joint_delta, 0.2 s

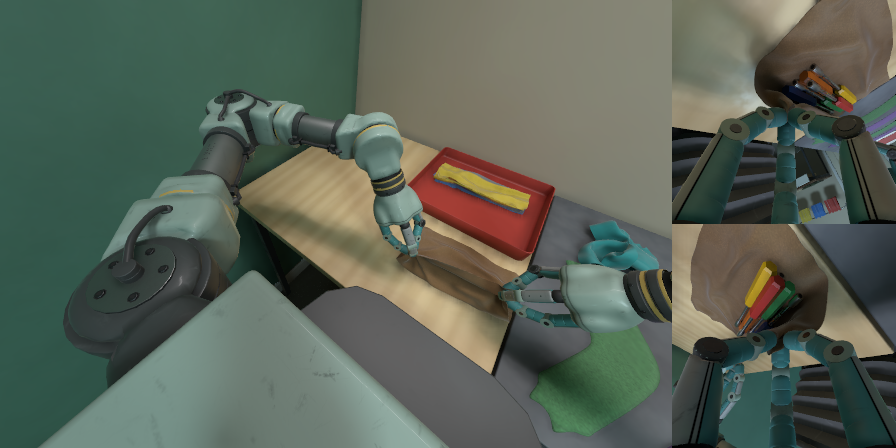R joints 94 49 -93 124 -98 70 40, 405 -93 82, -1 51 -86, -97 -20 -11, 5, tips 0 -17 144, 9 3 146, -5 -1 146. L joints 88 51 -87 127 -102 74 40, 391 98 73, -1 -51 -86, 97 -21 11, 1, tips 0 12 145, 7 -1 147, -7 -1 147. Torso joints 251. Base. Camera 84 49 482, 49 41 -77, 64 -77 0

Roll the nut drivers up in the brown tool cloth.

R489505511490506496578502t500508496i482493489m518494488 L488504513490506495578503t500490495i481508488m519508487 B500500500
